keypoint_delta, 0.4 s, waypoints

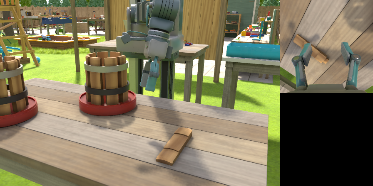R 22 216 718, -21 96 -19, -20 15 97, 66. Base. Camera 372, 0 32 95, 100 0 0

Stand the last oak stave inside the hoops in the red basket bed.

R529551412539499495464489460 B500500500
